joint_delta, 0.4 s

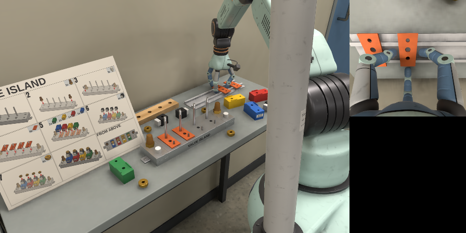R joints 28 47 77 5 49 -91, 515 -283 22, 0 1 -100, 51 86 1, 54, tips 0 -35 147, 30 18 147, -30 18 147. Torso joints 280. Base. Camera -241 555 586, 66 -52 -54, -63 -77 -3

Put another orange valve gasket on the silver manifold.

R500500500500499500484t500509500i492495500m507495500 B500500500
